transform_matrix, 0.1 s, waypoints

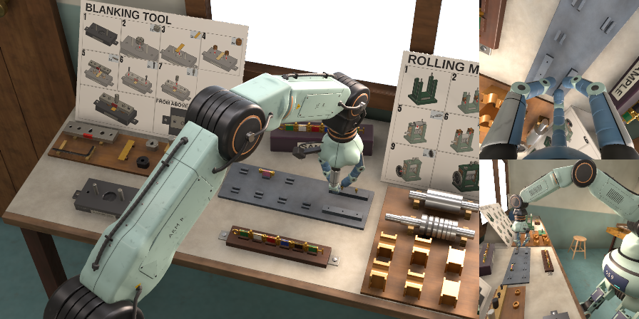R 515 -339 869, -1 1 -100, 99 -14 -1, 13, tips 0 -15 147, 13 7 146, -13 7 146. Camera -641 -396 2171, 67 16 -73, 18 -98 -5
matrix: 0.139 0.990 -0.009 0.515 0.990 -0.139 0.010 -0.339 0.008 -0.011 -1.000 0.869; gripper: 0.013; thumb: 0.000 -0.015 0.147; index: 0.013 0.007 0.146; middle: -0.013 0.007 0.146

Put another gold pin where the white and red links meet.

matrix: 0.138 0.990 0.000 0.539 0.990 -0.138 0.006 -0.346 0.006 -0.001 -1.000 0.864; thumb: 0.000 -0.015 0.146
